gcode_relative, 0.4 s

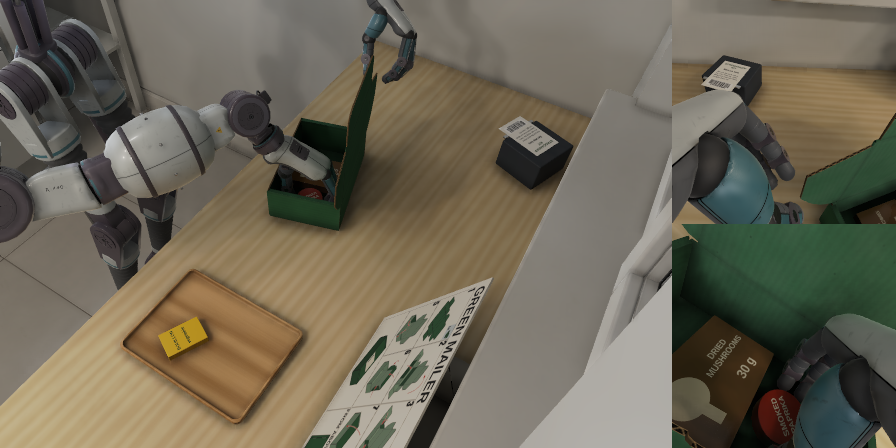R 597 -10 24, 1 0 -100, 99 15 1, 60, tips 21 17 153, 30 98 155, 5 97 154. L 643 263 184, -10 -55 -83, -99 -5 15, 24, tips 22 -36 153, 29 -80 155, 6 -81 154. Base. Camera 945 -738 928, -23 59 -78, 92 39 2

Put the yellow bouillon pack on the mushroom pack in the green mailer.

T1 G91 G1 X0.0 Y-0.5 Z37.5 A0.0 B0.0 C0.0 S60.6
T1 M100 (thumb) -0.1 1.9 0.0
T2 G91 G1 X0.0 Y0.0 Z0.0 A0.0 B0.0 C0.0 S24.9
